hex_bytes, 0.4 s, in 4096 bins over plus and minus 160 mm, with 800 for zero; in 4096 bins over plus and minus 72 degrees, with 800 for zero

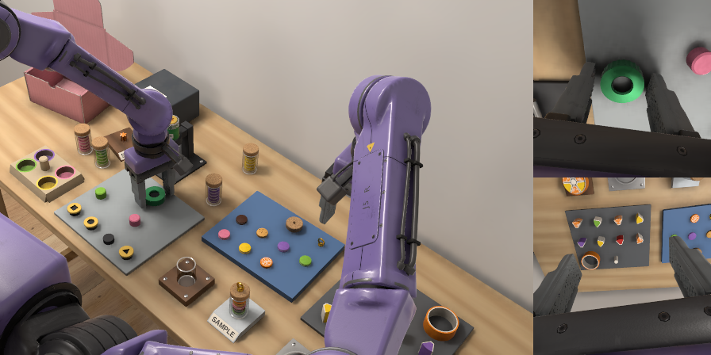R 174 675 615, 0 100 0, -82 0 57, 94. L -163 960 947, 0 100 0, -79 0 -62, 55. Base. Camera 983, 5 69 72, 100 -7 0

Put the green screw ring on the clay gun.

8008008008008008000007FE80D80480C8047FFA30800800800
